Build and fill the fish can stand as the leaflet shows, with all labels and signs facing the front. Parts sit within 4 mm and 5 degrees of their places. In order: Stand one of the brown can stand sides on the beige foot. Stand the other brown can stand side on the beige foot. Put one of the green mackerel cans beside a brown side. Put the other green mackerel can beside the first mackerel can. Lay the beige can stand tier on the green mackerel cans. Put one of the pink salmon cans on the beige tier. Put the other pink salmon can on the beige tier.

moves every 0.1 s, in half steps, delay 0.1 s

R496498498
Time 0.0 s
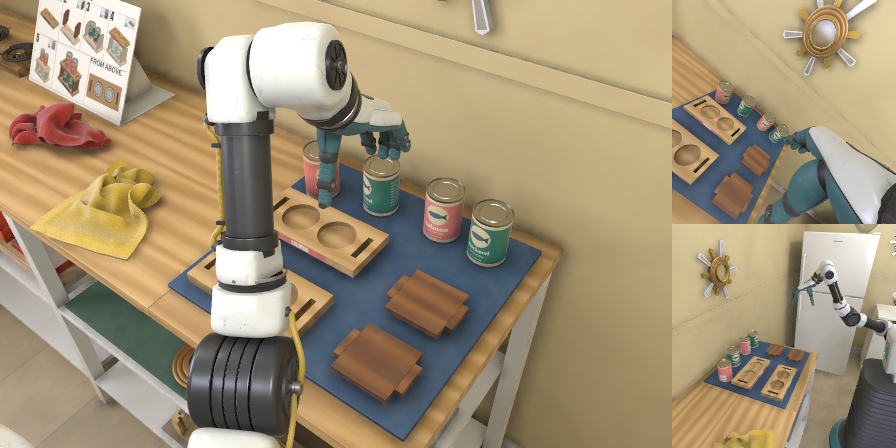C542 R504619398500600500554500584096t515488623i521606624m504606625r487607622l472604602e476634333

Rm500498500
R497496499i498500500m500481499r500489501l500498501
Ri496500500m500456485r500458494l502476507
Ri495500500m502444462r502436467l506446496
Rm502457456r503448447l507438468
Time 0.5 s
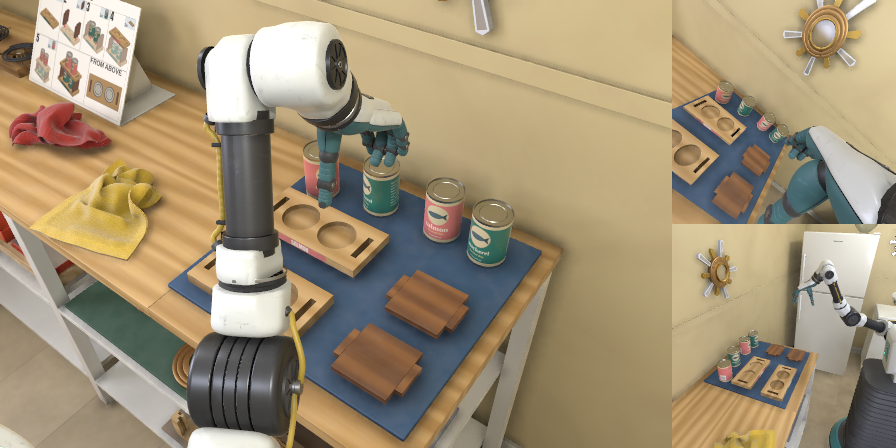C542 R504619398500600500554500584087t515488623i518605624m504574618r487579621l473591608e476633333

Ri498500500m502481468r502476454l504461454
Rm501495486r501496475l502487462
Rm500499493r500500493l500501483
Rm500500495
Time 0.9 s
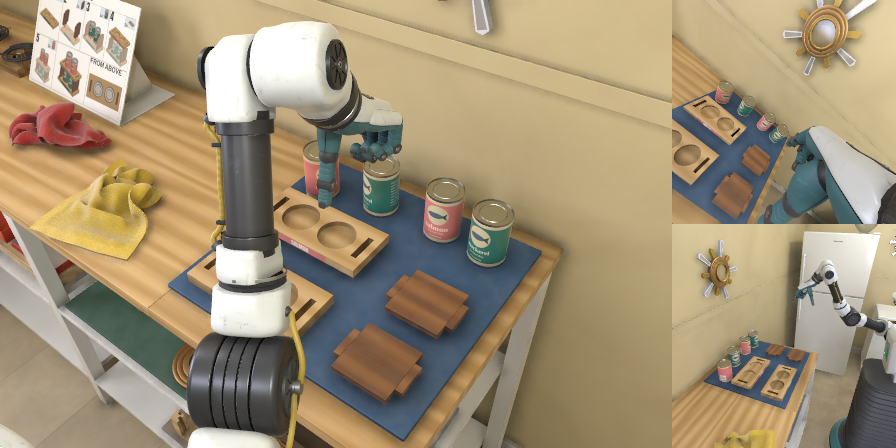C542 R504619398500600500554500584071t515488623i516605624m506544579r490540569l478539563e476633333

Rr500500498 B501502504
Rl501500499 B503508515
B505517529
B507525543
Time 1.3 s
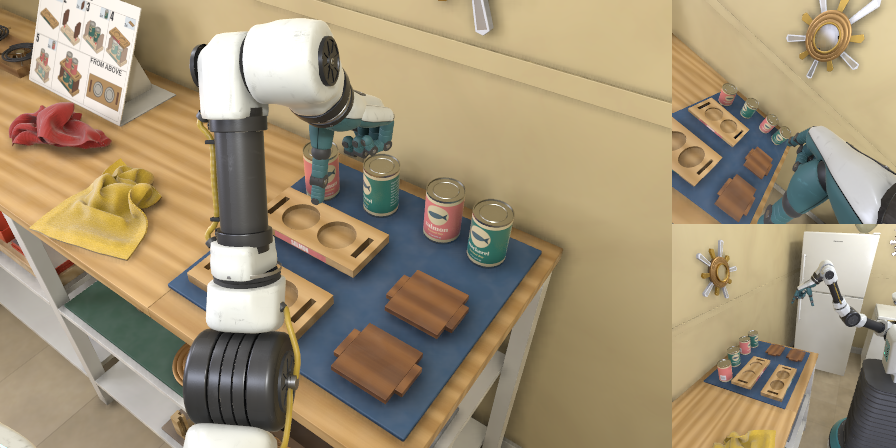C542 R499618402499600500551500586072t515488623i516605624m506544574r490540566l479539560e474633336

B509531555
B511536564
B511540570
B511542573
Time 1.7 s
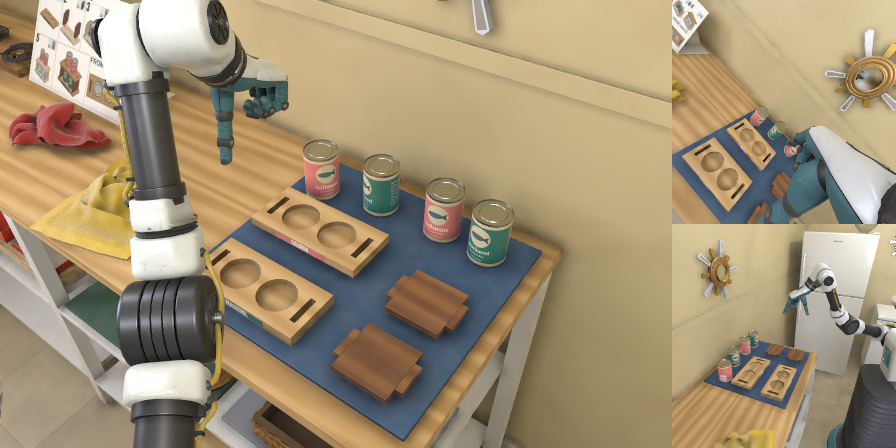C542 R464619425500600500535500594072t515488623i516605624m506544574r490540566l479539560e454633353

B511540571
B511538568
B509535561
B508530552
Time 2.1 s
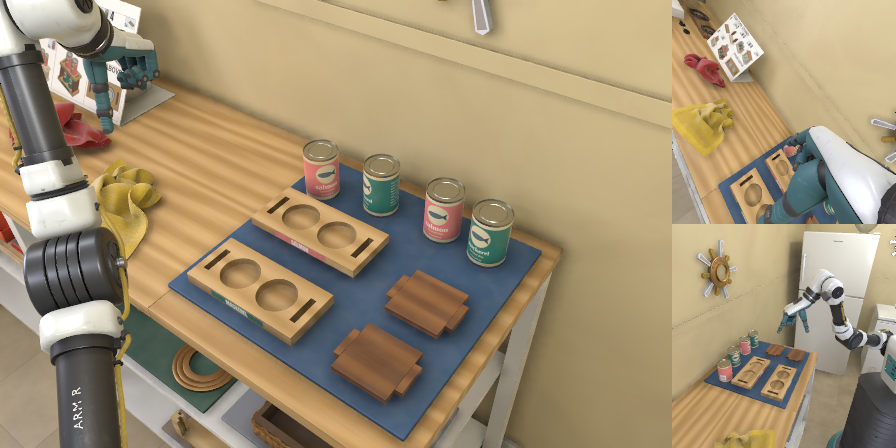C542 R417619443500600500515500599072t515488623i516605624m506544574r490540566l479539560e423633371

B506522539
B505514526
B502506511
hold
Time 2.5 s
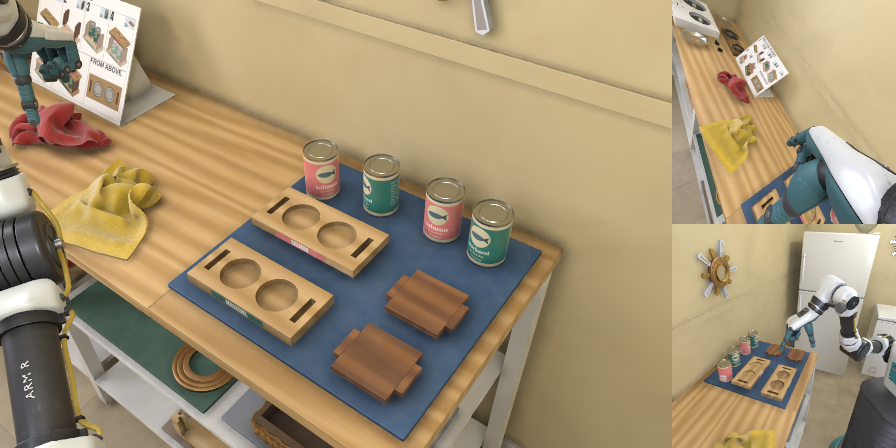C542 R392618448500600500504500600072t515488623i516605624m506544574r490540566l479539560e403633378

hold
hold
hold
hold
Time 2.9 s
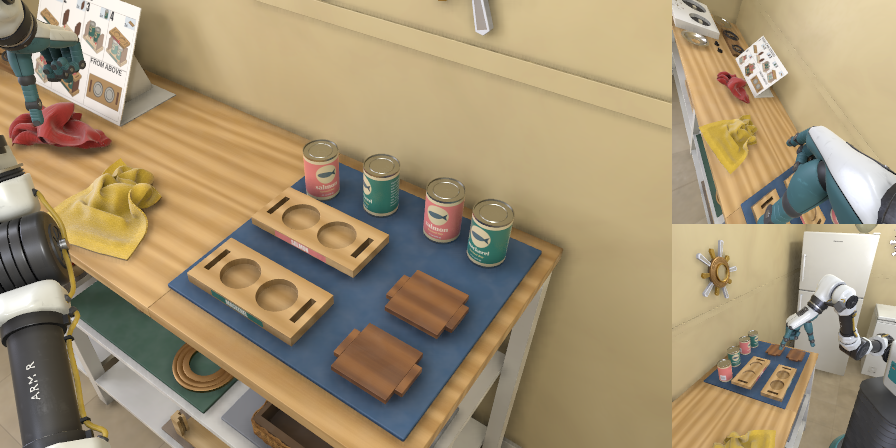C542 R394619448500600500504500600072t515488623i516605624m506544574r490540566l479539560e402633378

hold
hold
hold
R518512503500506500500t500510501i499490501
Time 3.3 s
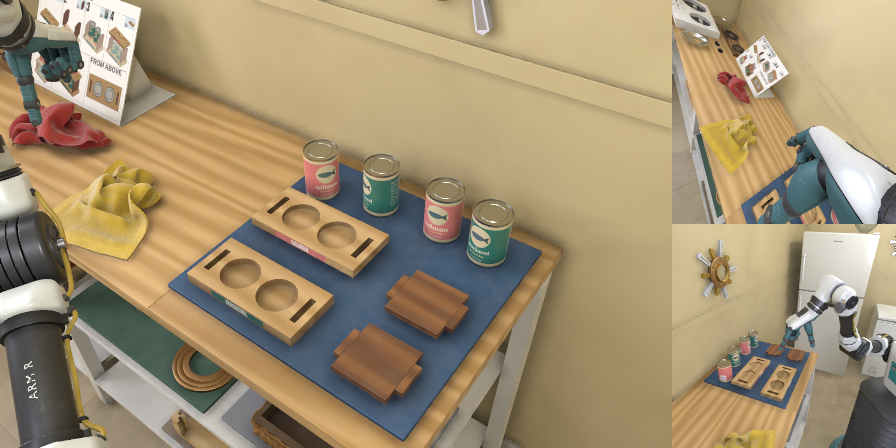C542 R393619448500600500504500600072t515488623i516605624m506544574r490540566l479539560e402633378

R540528511500514500500t500512501i499489501
R564542520500522500500t500508501i500492501
R579548522500526500500t500505500i500496500
R587552519500528500500t500504501i500494501l500500499
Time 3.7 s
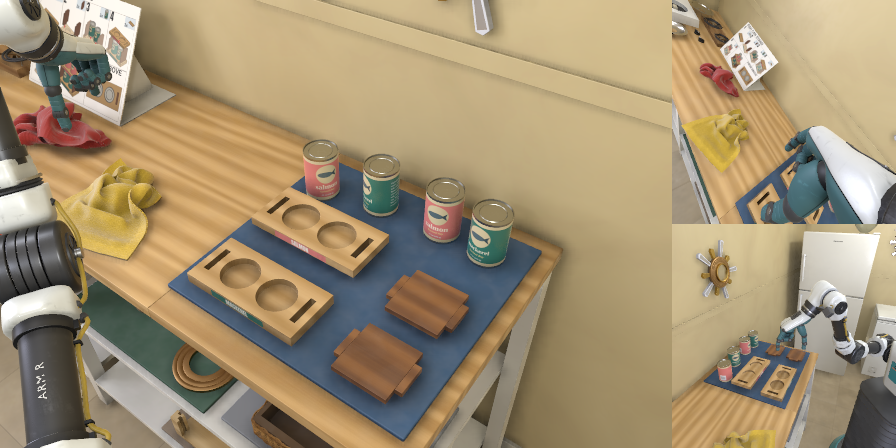C542 R404626451500600500516500599056t515498624i515595625m506544574r490540566l479539560e405639381

R589552515500530500500t500512501i500487501m500500498r500501498l500500498
R588554517500530500500t500505501i500495501m500500499r500501500l500500499
R587554519500530500500t500511500i500490500m500500497r500501498l500500498
R587554519499530498500t500495499i500507499m500500501r500500501l500500501
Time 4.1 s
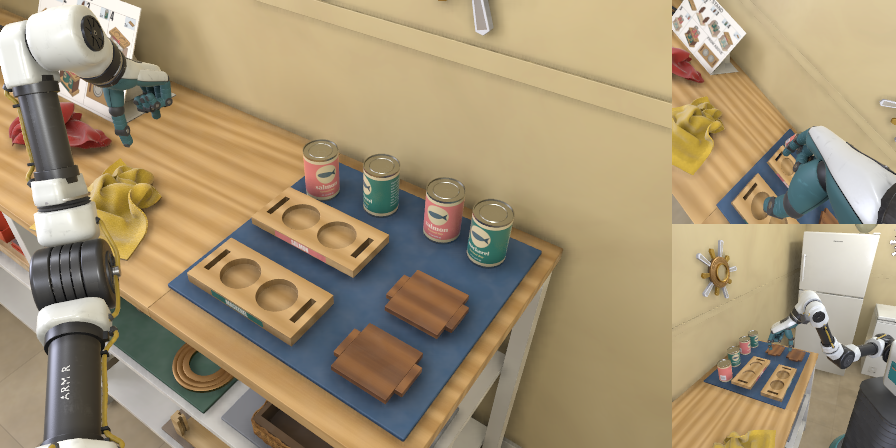C542 R423638456499600500537500593043t515506625i515586626m506544573r490541565l479539559e412651385

R587554519499530498500
R587554519500530500500
R587552519500530500500
R586552518499528498500
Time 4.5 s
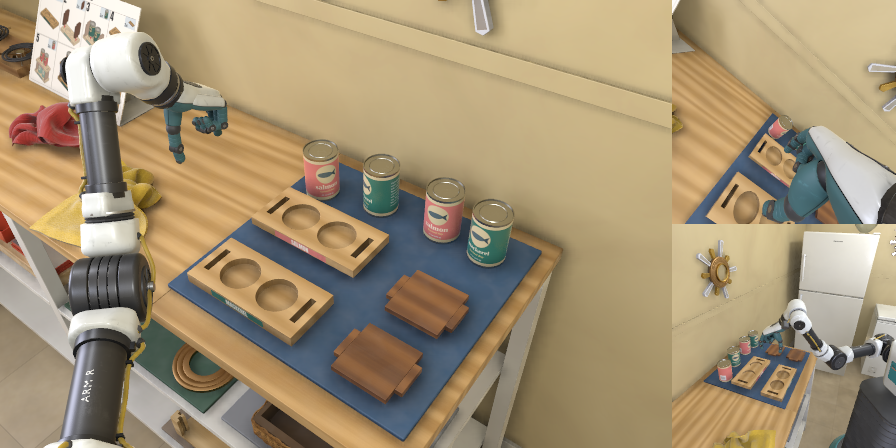C542 R443651461498600500558501582050t515502624i515592625m506544574r490540566l478539559e421659387

R587552515501526497500
R590552508502526499500
R590550501500522500500
R592548493500518500500
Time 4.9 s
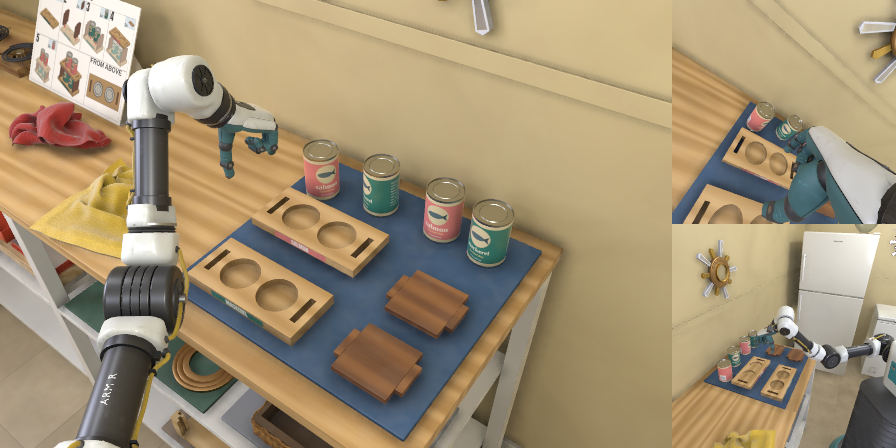C542 R463663464499600500572501569051t515502624i515592625m506544574r490540566l478539560e431665388

R592546486502514499500
R591542477502510499500
R590538471502508499500
R589534462
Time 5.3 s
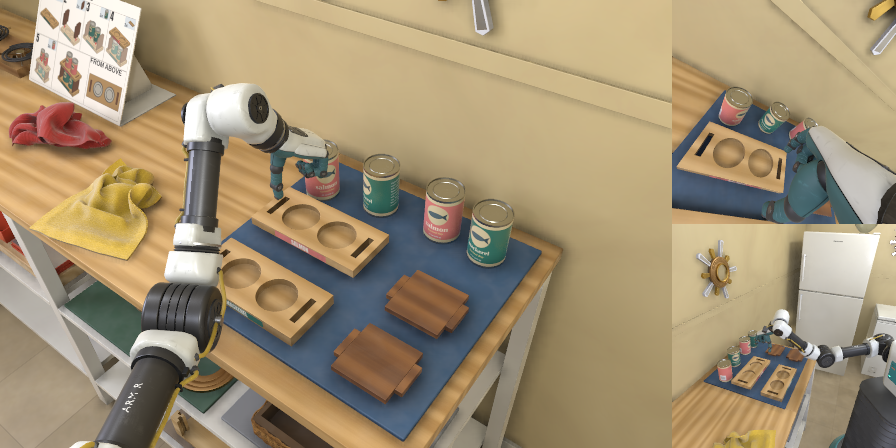C542 R484673460499600500579501562051t515502624i515592625m506544574r490540566l478539560e443673386

R589534454500498500500
R587530447500494500500
R585526440500490500500
R582522438500488500500
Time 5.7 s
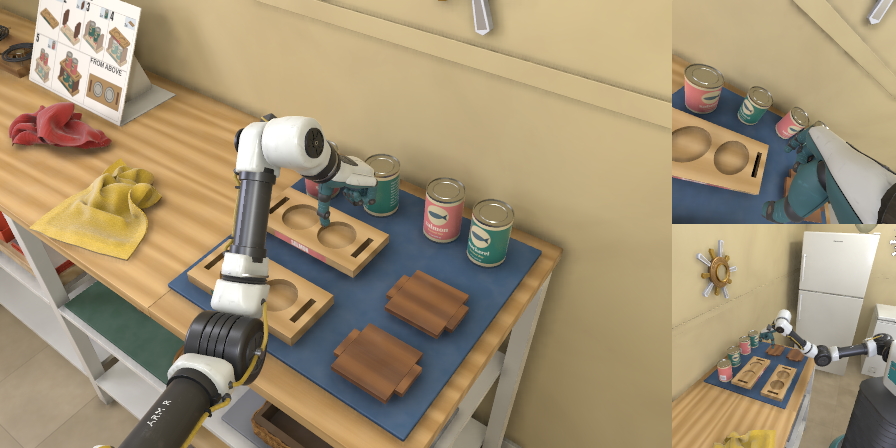C542 R503681451499600501578501563051t515502624i515592625m506544574r490540566l478539560e457683380

R581522434500488500500
R580522432500486500500
R581522434503486501500
R581522434503486501500
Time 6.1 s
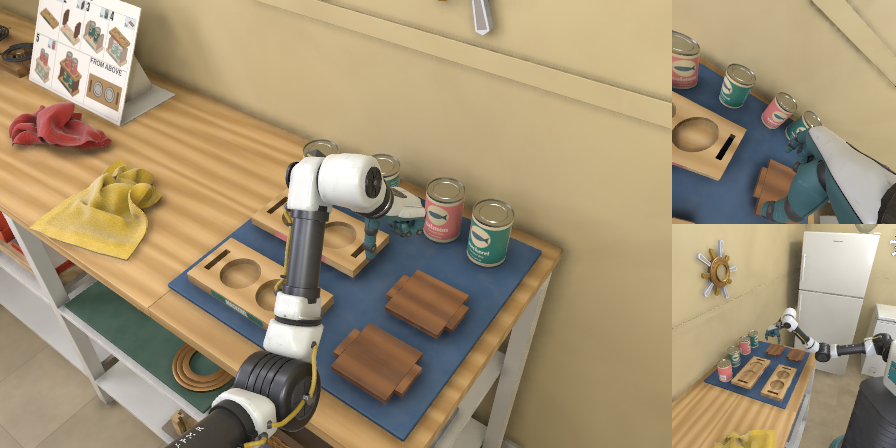C542 R521687437499600501571501571051t515502624i515592625m506544574r490540566l478539560e475691368

R580522435500486500500
R581526436500486500500
R575534442500488500500
R562554460500490500500
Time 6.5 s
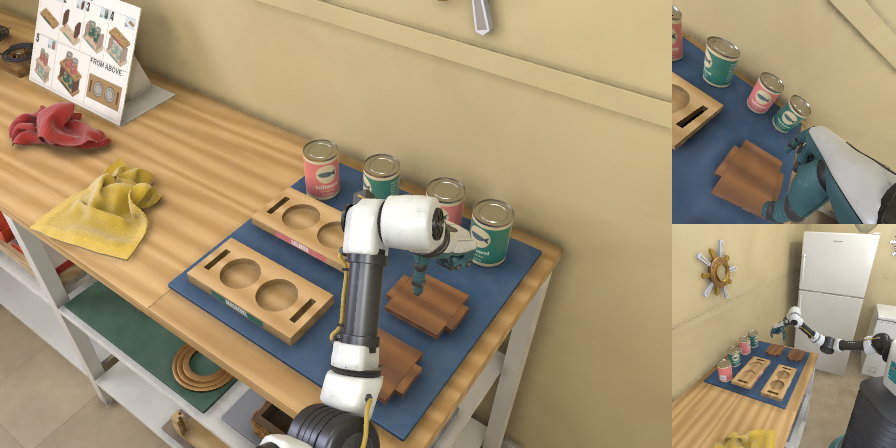C542 R539693423499600501563500577051t515502624i515592625m506544574r490540566l478539560e495692348

R546572479499492498500
R526568496
R511550503
R499524503501500497500
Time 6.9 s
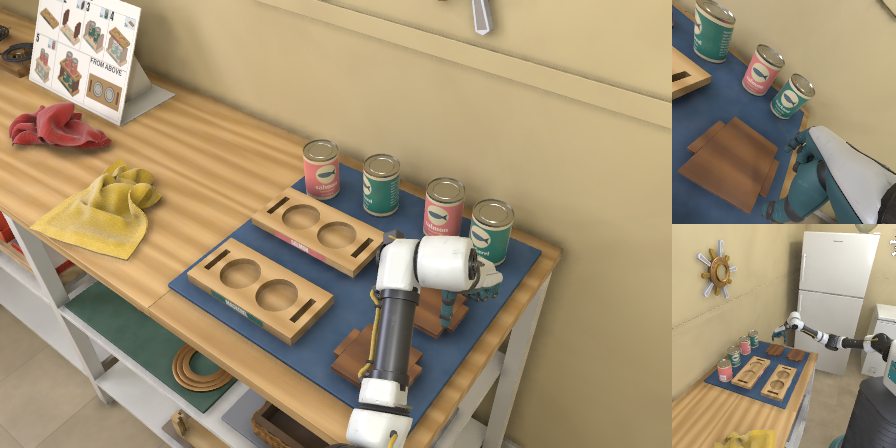C542 R548708420499600500560501580051t515502624i515592625m506544574r490540566l478539560e502693335

hold
hold
R499494498
hold
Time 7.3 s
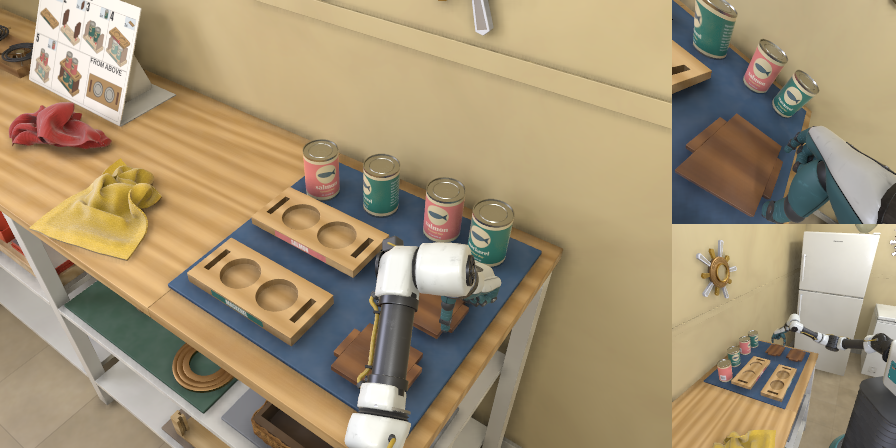C542 R549710420500600500560500580051t515502624i515592625m506544574r490540566l478539560e501694334

R499498498
R499512494
R499524494500502500500
R497526495
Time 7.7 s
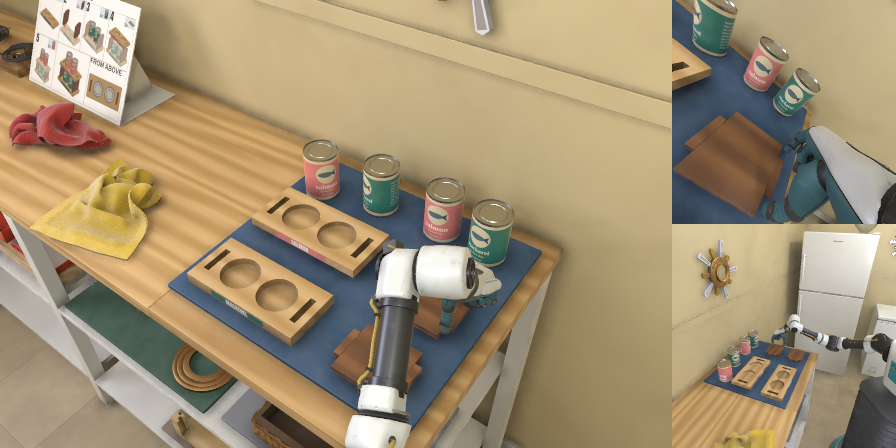C542 R549712420500600500560500580051t515502624i515592625m506544574r490540566l478539560e501695334

R494520499
R494508501
hold
hold
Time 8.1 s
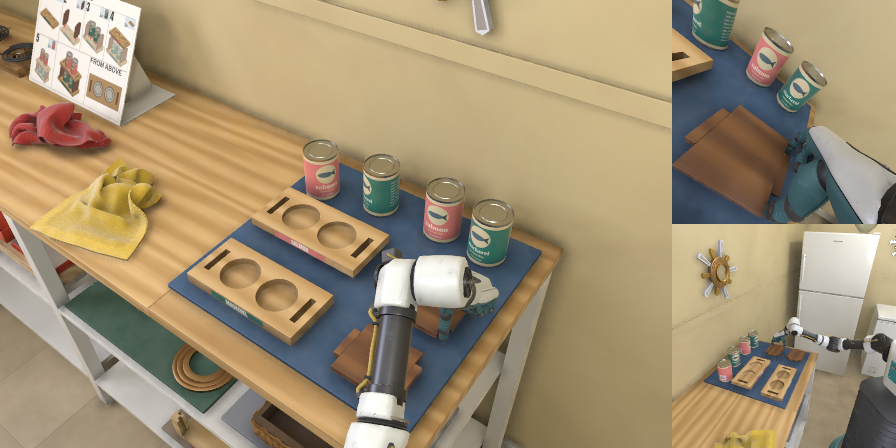C542 R548716420500600500560500580051t515502624i515592625m506544574r490540566l478539560e501697332

hold
hold
hold
R497492495
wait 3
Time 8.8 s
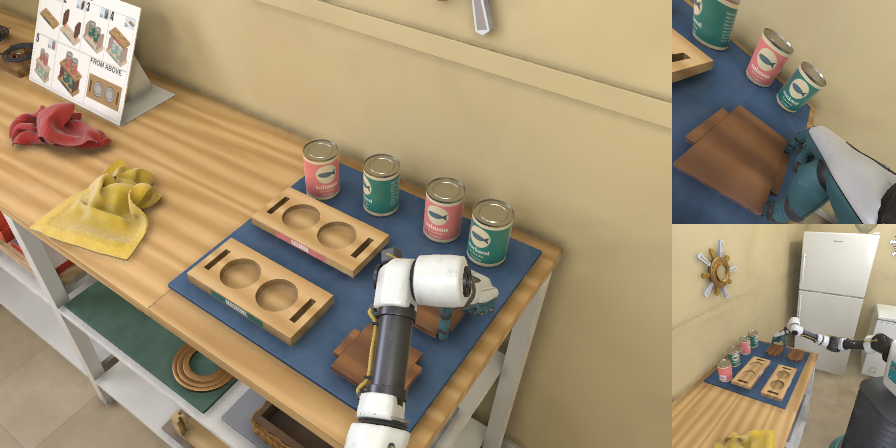C542 R548716420500600500560500580051t515502624i515592625m506544574r490540566l478539560e501696332

Rt500505500i500495500
hold
Rt500505500i500495500
Rt500505500i500495500
Rt500504500i500495500
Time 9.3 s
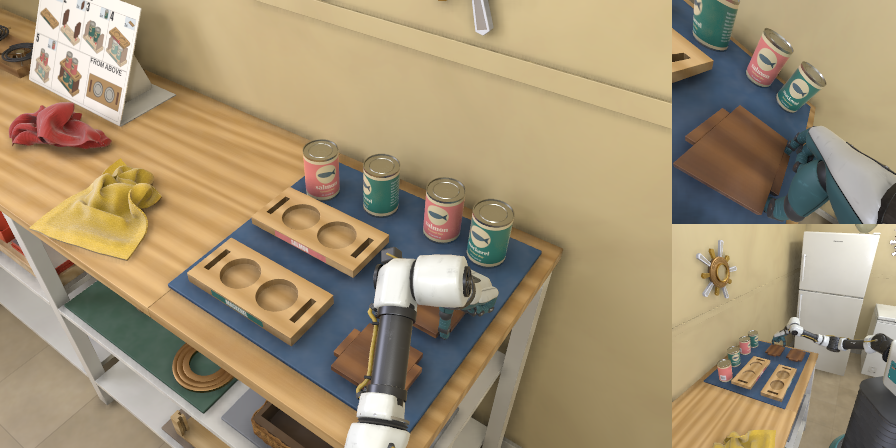C542 R548716420500600500560500580044t515506624i515587625m506544574r490540566l478539560e501696332

Rt500504500i500495500
Rt500504500i500495500
Rt500504500i500499500
Rt500503500i500496500
Rt501507500i501492500m500500498r500500498l500500498
Rt501511499i501487499m500500497r500500497l501500497
Ri501489499m500500497
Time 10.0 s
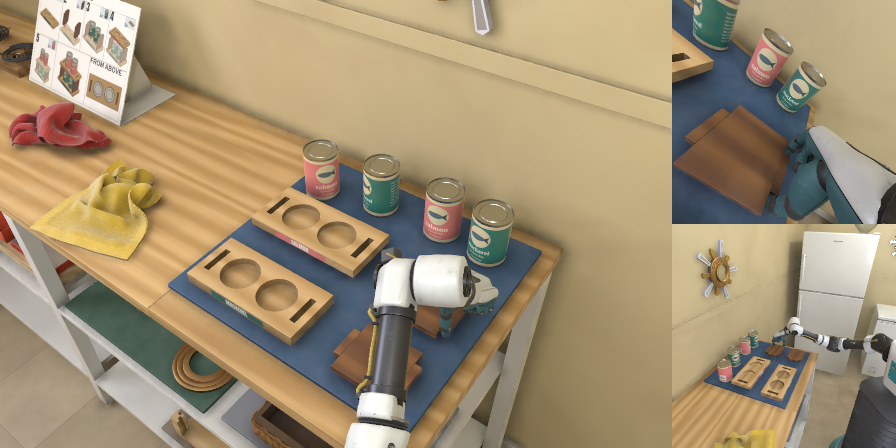C542 R548716420500600500560500580037t515510624i515582625m506544574r490540566l478539559e501697332

R496494498t500513499i501488499m500500497r500500497l501501497
R496486498m500500497r500500497
R493476500m500500497l500500498
R489462505m500500497r500500497l500500498
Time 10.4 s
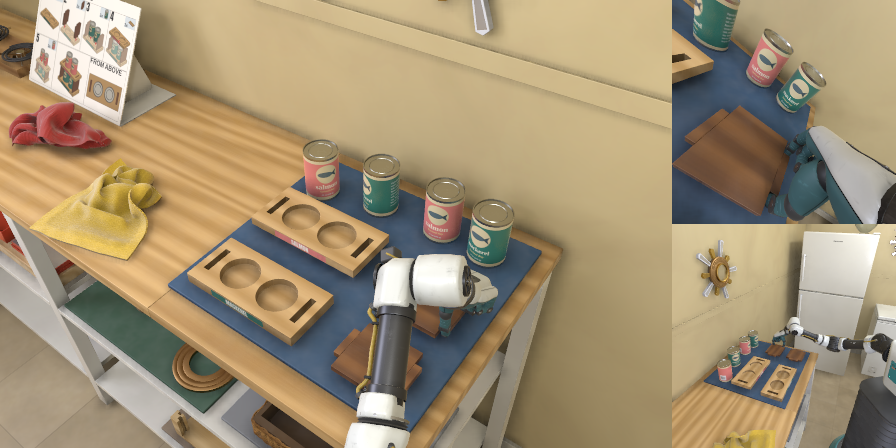C542 R548715420500600500560500580036t515511624i515581625m506544570r490540562l479540555e501696332

R484450508
R478434514m500500497r500501497l500501498
R471426518
R464422522t501512499m500500497r500501498l500501498
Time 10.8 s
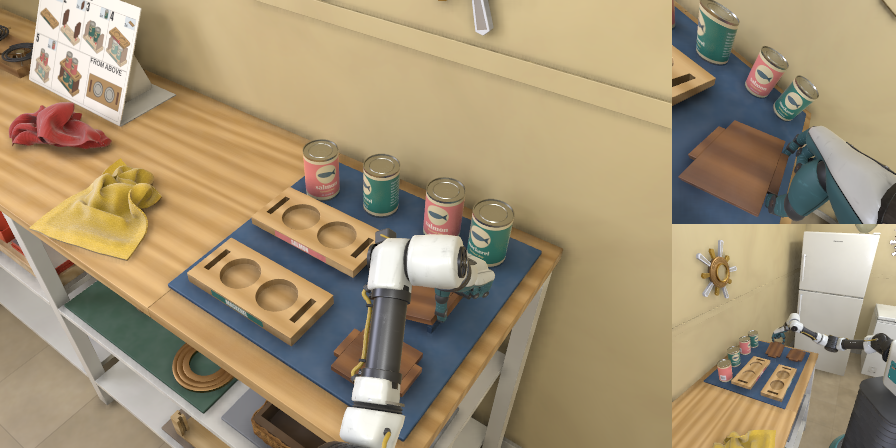C542 R545705422500600500560500580036t515511624i515581625m506544566r490540559l479540553e499695338

R460422527
R458420528
R456422524m500501499r499501499l500501499
R451428523499500498500
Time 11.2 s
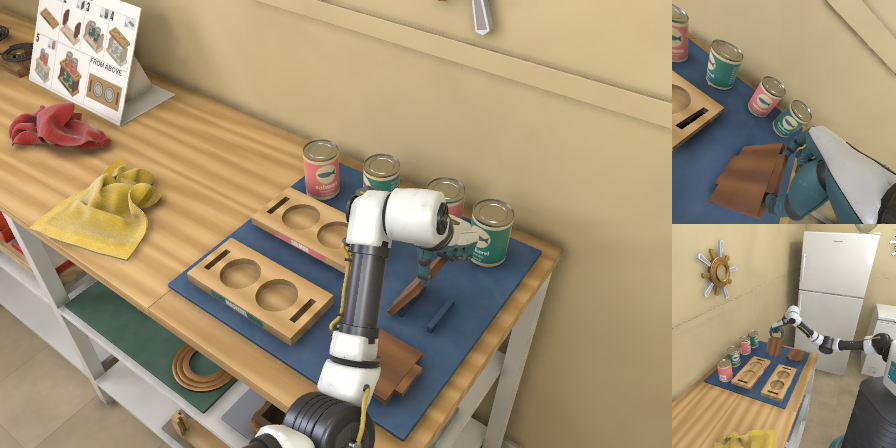C542 R537689428500600500560500580036t515511624i515581625m506544564r490541557l478541551e492690353

R443436521495500496500
R431448521494500494500
R416460524496500493500
R404478526495500491500
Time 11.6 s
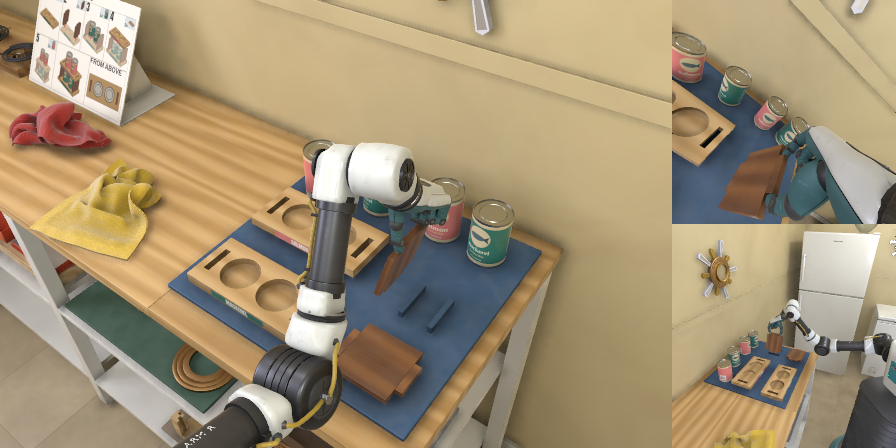C542 R526676433502600497560501580037t515511624i515581625m506545563r490542556l478542551e481684367

R393490528495500491500
R388496529493500493500
R388496529492500491500
R391496529492500491500
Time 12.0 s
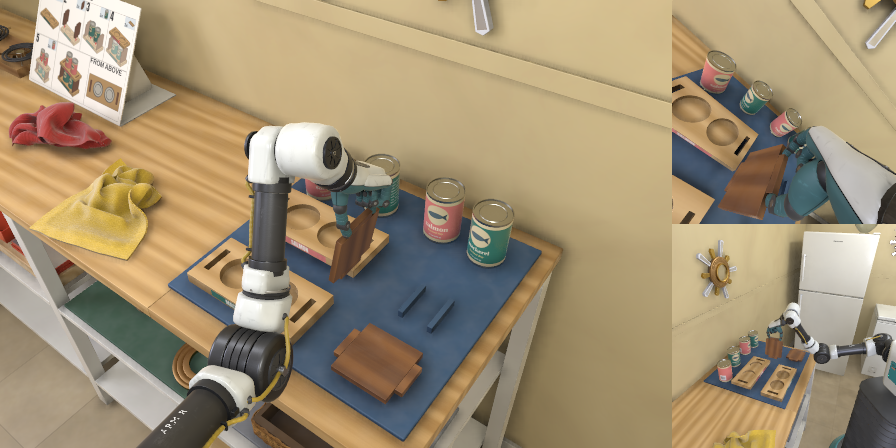C542 R504674439508599493560500580037t515511624i515581625m506545563r490542556l478542551e463685377

R388496529495500491500
R388494529495500491500
R388496529492500491500
R391496529492500491500
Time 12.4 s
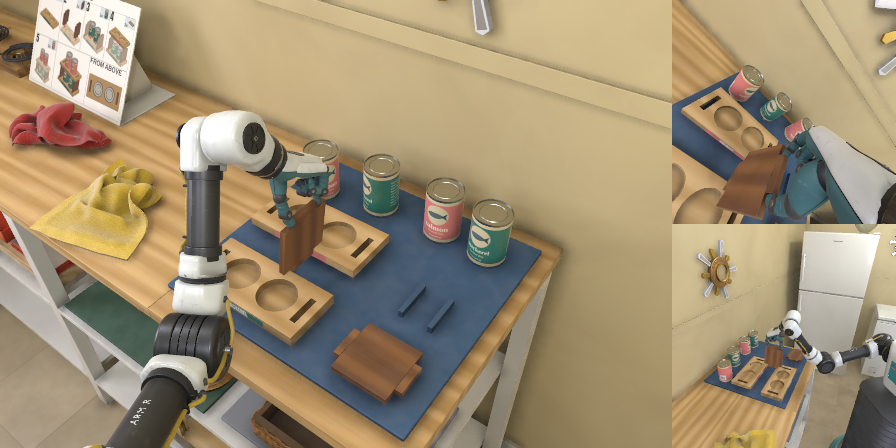C542 R480674446515598489560500580037t515511624i515581625m506545563r490542556l478542551e442685383

R390496530493500493500
R393496528495500491500
R395500527495498491500
R404506524496498493500
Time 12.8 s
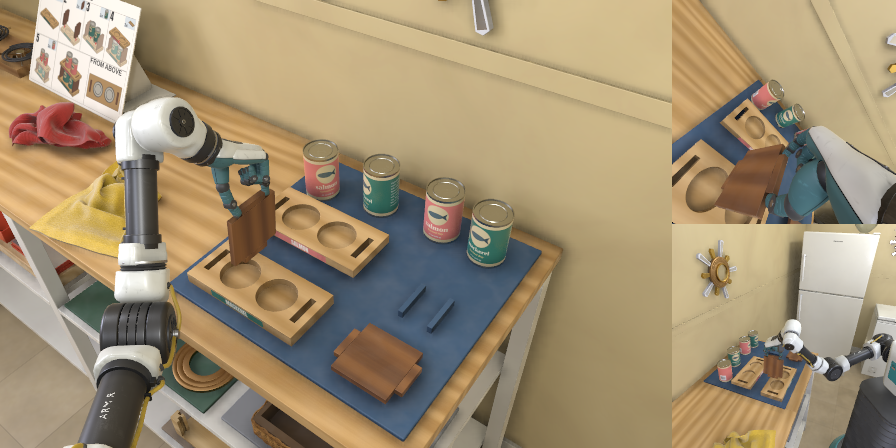C542 R457673453522596483561500580037t515511624i515581625m506545563r490542556l478542551e423680385

R420510519497500495500
R440514513497500495500
R460514508498500497500
R479514504
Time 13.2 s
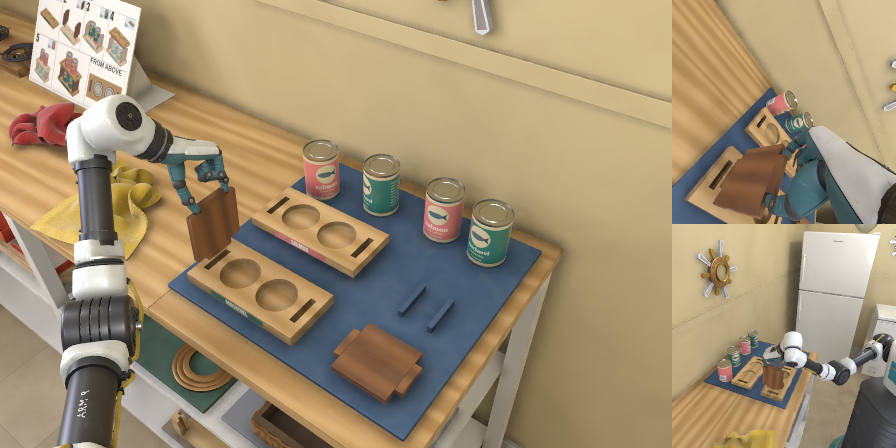C542 R440676457526594480560500580037t515511624i515581625m506545563r490542556l478542551e412677384

R491510501
hold
hold
R498496497
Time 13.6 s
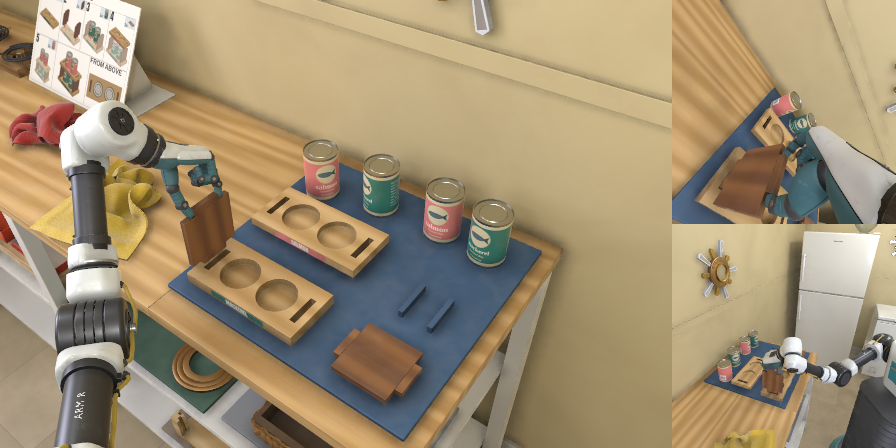C542 R438679458527594480560500580037t515511624i515581625m506545563r490542556l478542551e411677383

hold
R500498496
R501500497
R502500496t502512499r500501499
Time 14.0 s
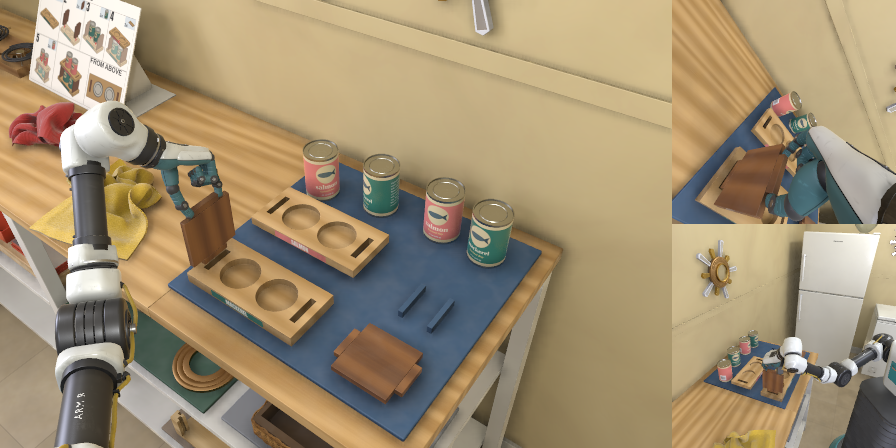C542 R438679458527594480560500580037t515511624i515581625m506545563r490542556l478542551e411678383

R502500496
R500500496
R498500497
hold
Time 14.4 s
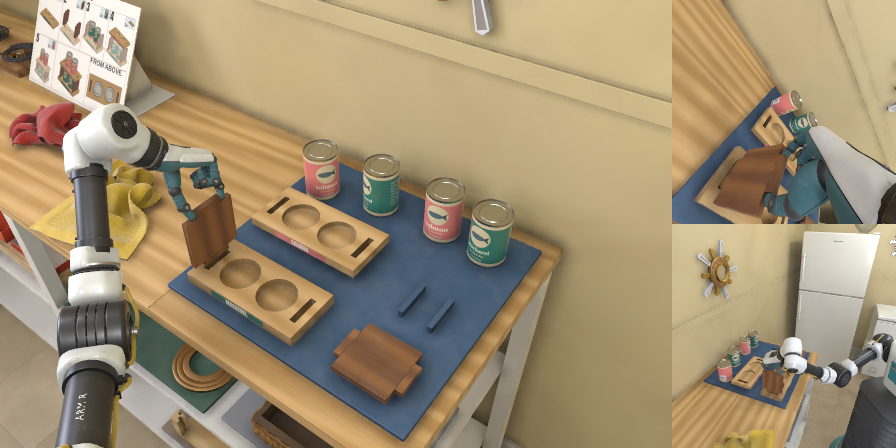C542 R438680458527594480560500580037t516511624i515581625m506545563r490543556l478542551e411679383

R499498498
hold
R498498497
hold
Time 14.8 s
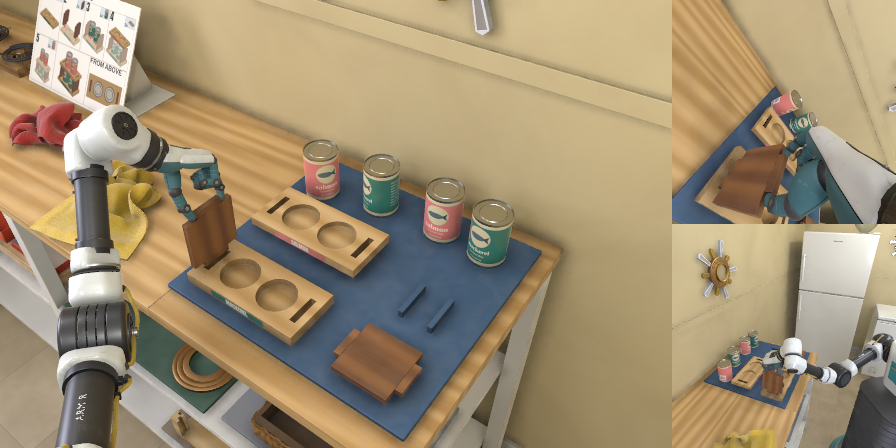C542 R438681458527594480560500580037t517511624i515581625m506545563r490543556l478542551e411679383

Rt499512499
hold
hold
hold
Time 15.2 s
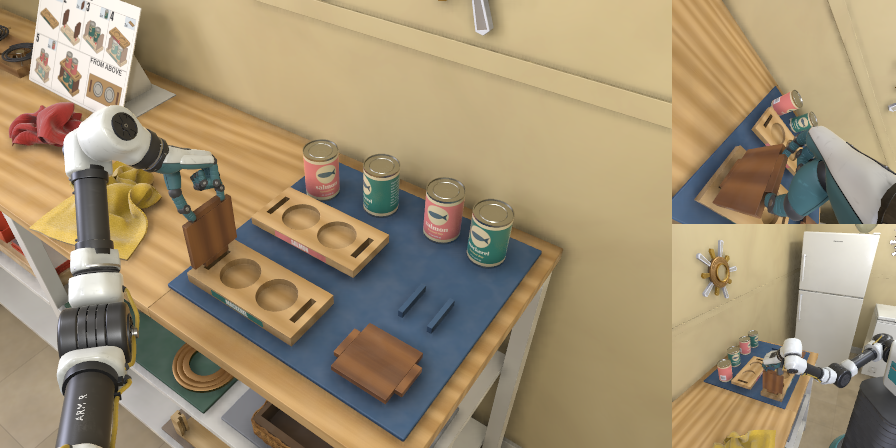C542 R438681458527594480560500580037t516511624i515581625m506545563r490543556l478542551e411679383

R498496497
R500498496
hold
R500496496
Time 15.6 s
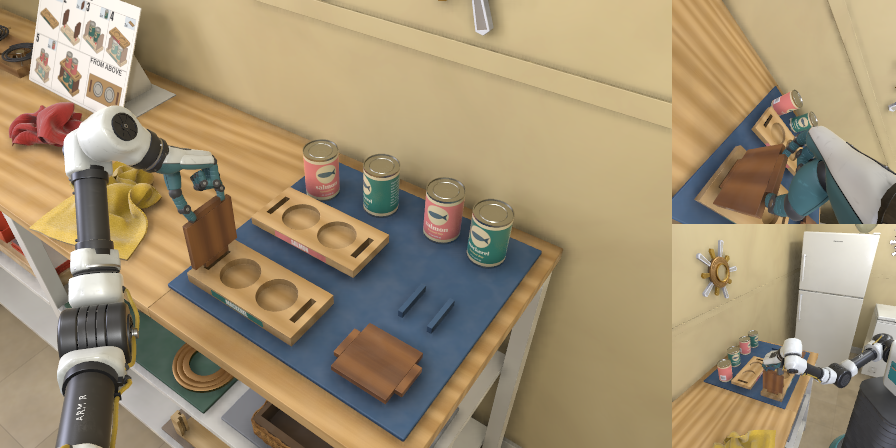C542 R438681457527594480560500580037t515511624i515581625m506545563r490543556l478542551e411680383

R500496496
R500500496
R499502498
R499504498
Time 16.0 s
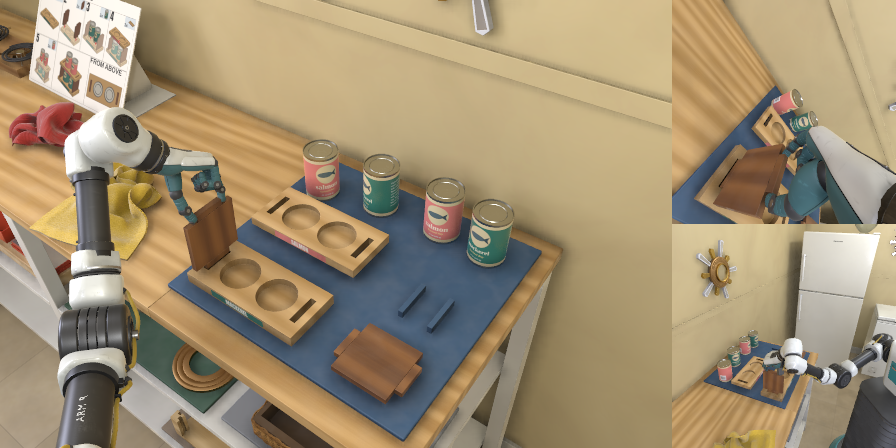C542 R439681457527594480560500580037t515511624i515581625m506545563r490543556l478542551e411680382

R498504497
hold
hold
hold
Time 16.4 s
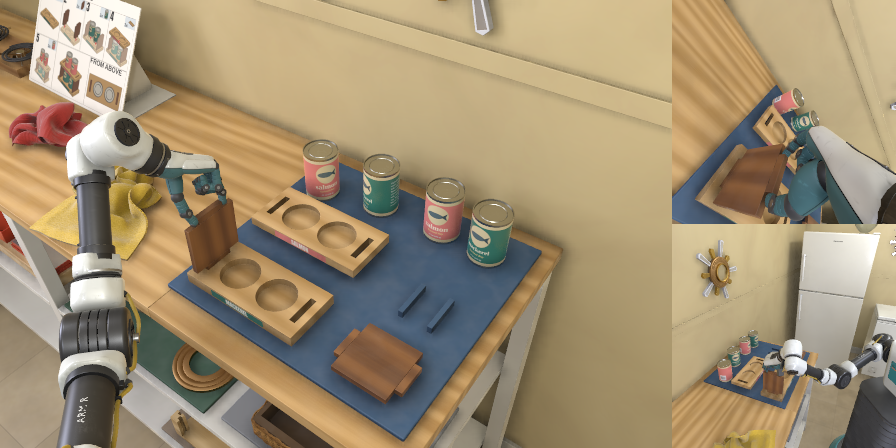C542 R439683457527594480560500580037t515511624i515581625m506545563r490543556l478542551e411681382

R496500500
R493506500
R491508501
R491508501
hold
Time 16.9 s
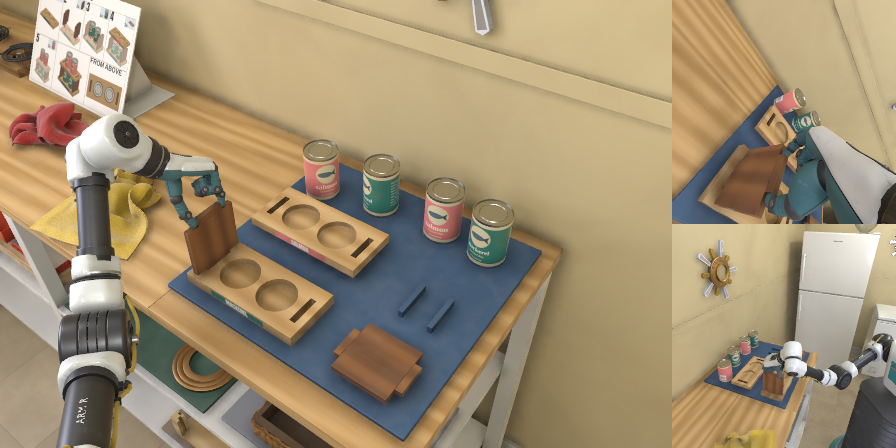C542 R438684458527594480560500580037t515511624i515581625m506545563r490543556l478542551e411682382

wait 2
Rt500506500i500494500
Rt499500500i500500501
Rt500498500i500502500
Rt500496500i500504500
Rt500490500i500510499m500499503r500499502l500499501
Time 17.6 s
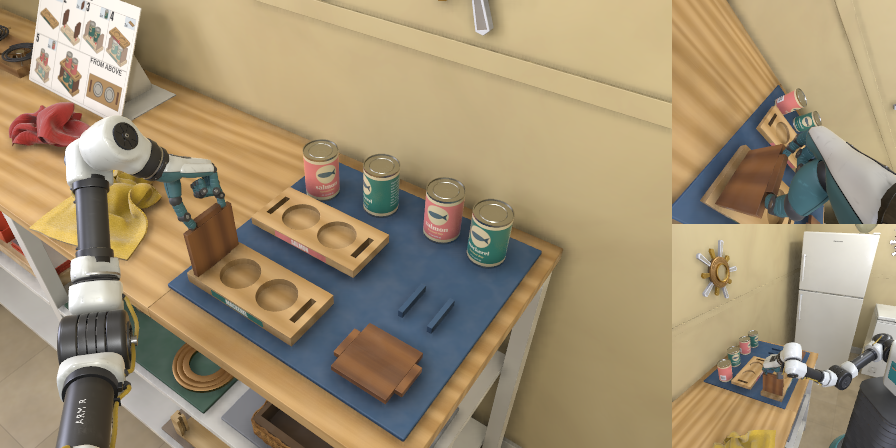C542 R438685458527594480560500580039t515510624i515583626m506545563r490543556l478542551e410682382

R499496498m500500506r500498506l501497503
Rt500494500m500500506r500499504l501498506
R499494498t500499500m500500506r500497504l501499504
R496482498m500499505r500499505l500500502
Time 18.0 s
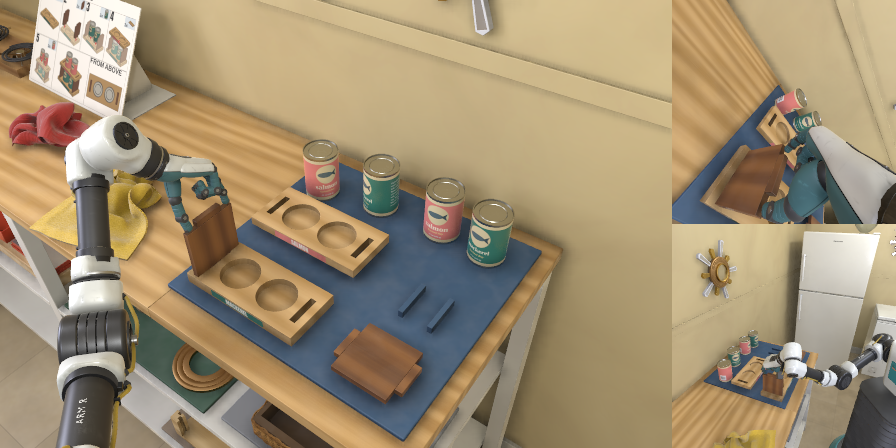C542 R438685458527594480560500580053t515501624i515593625m506544569r490541560l479540555e410682382

R496468498m500499504l500500502
R498454497m500500503
R498448497r500500502
R498454497m500500501r500500501l500500502
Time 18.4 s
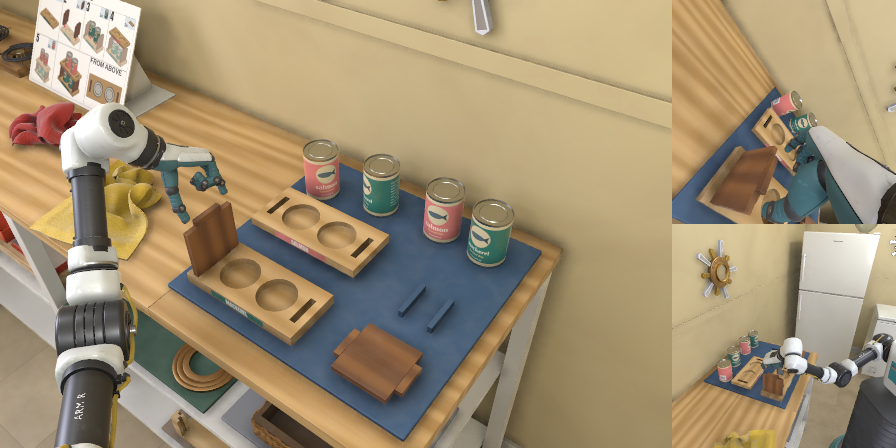C542 R438678458527594480560500580052t515501625i515593625m506544574r490540565l478540557e411678383

R498466497
R499480498
Rl501500501
hold
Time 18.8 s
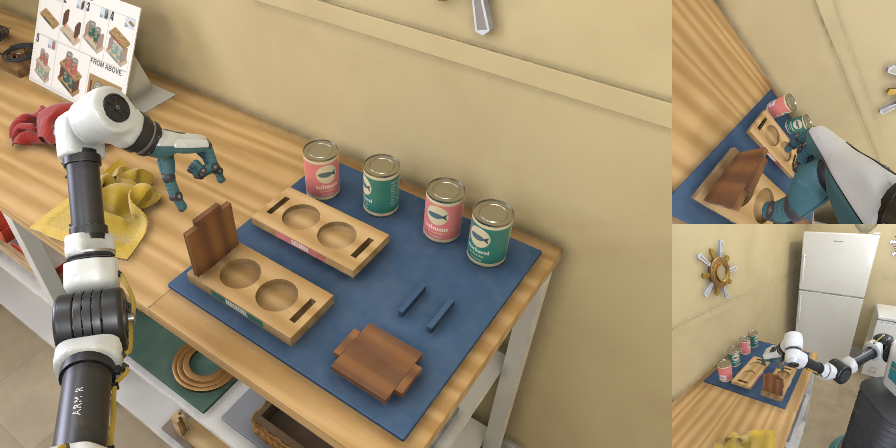C542 R438673458527594480560500580052t515501625i515593625m506544574r490540566l478540559e411673384

Rl501499501
hold
R498488497
R497476495e502476496
R497464495e503460493
R497454495e504448491
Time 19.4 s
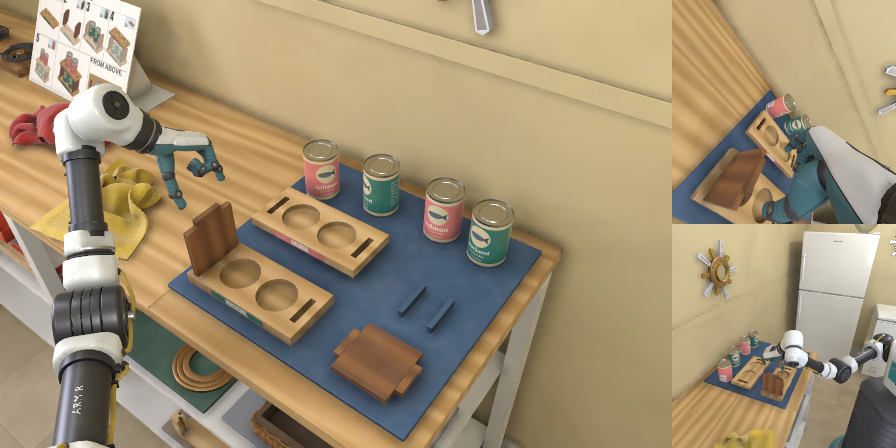C542 R438671458527594480560500580052t515501625i515593625m506544574r490540566l479539560e411671384

R498452497500500500500e505444492
R499448498e505440492
R499452498e505442492
R497456499e502446492
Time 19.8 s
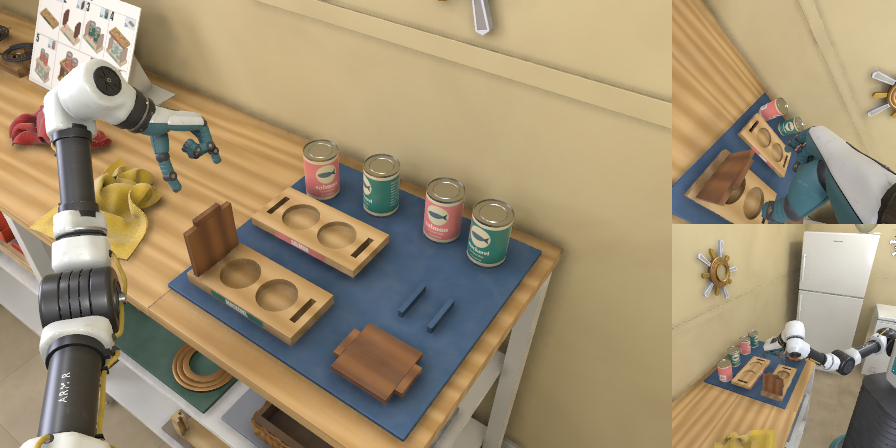C542 R438660457527594480560500580052t515501625i515593625m506544574r490540566l479539560e412659382

R496460498e502452492
R496462498e502454492
R498462497e503454493
R499460498e503452493
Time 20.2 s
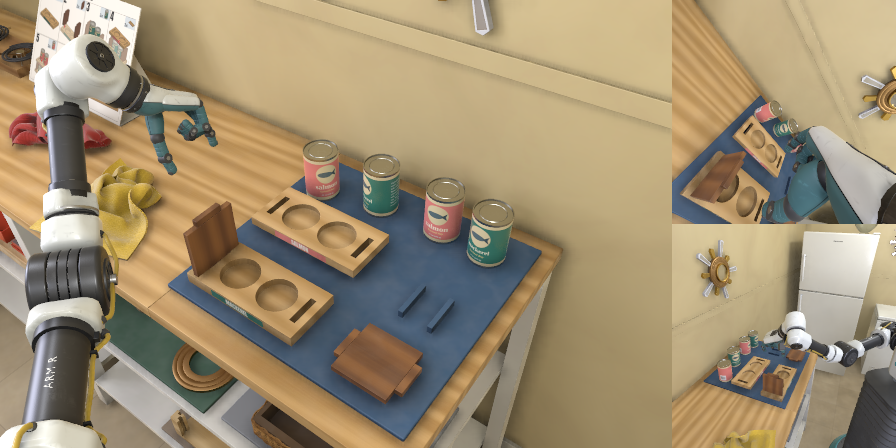C542 R437652457527594480560500580052t515501625i515593625m506544574r490540566l479539560e412648381

R497460499e503452493
R496464498e501456494
R498462497e501456494
R499462498e501454494
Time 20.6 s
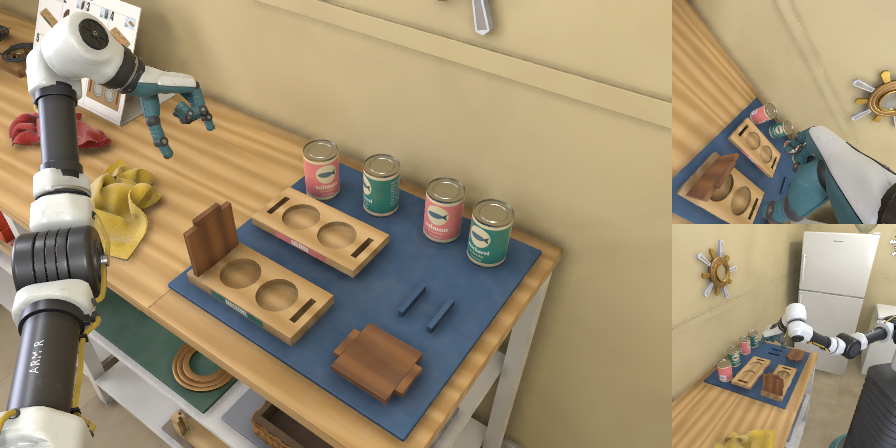C542 R437644457527594480560500580052t515501625i515593625m506544574r490540566l479539560e413638379

R497460499e501452494
R496460498e502454496
R498464497e502460496
R499466498e502458496
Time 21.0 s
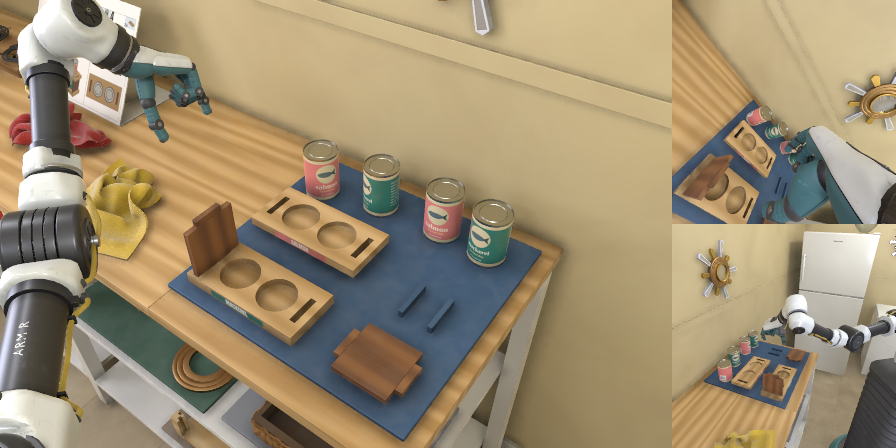C542 R437636458527594480560500580052t515501625i515593625m506544574r490540566l479539560e413628378

R499458498e502450496
R498454497e502448496
R496460498e501454497
R496470498e501462497
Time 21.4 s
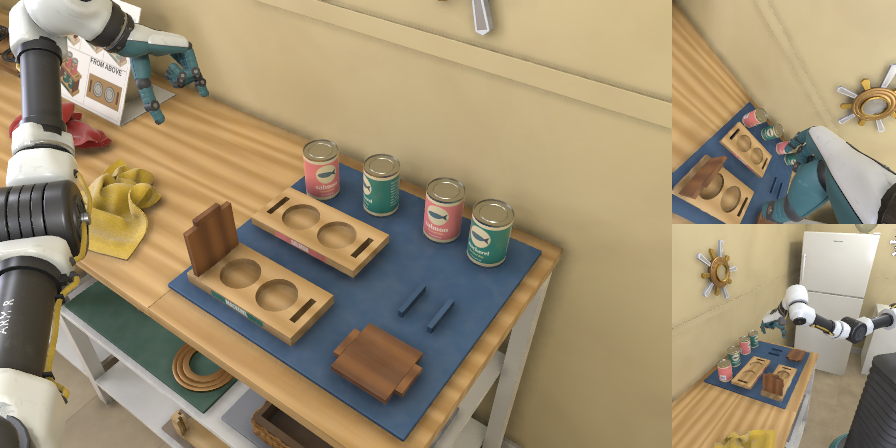C542 R438627458527594480560500580052t515501625i515593625m506544574r490540566l479539560e413618378

R496480498
hold
hold
R499494498
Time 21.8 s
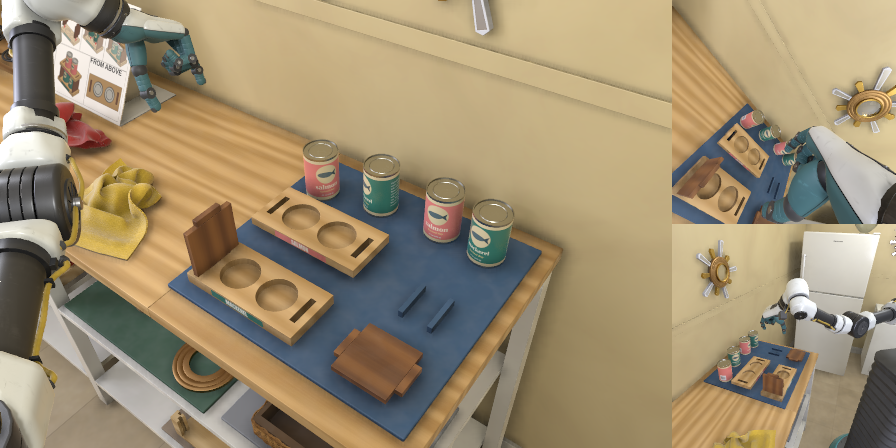C542 R437624458527594480560500580052t515501625i515593625m506544574r490540566l479539560e413614377

hold
hold
R514508484501500502500
R532526471502500503500
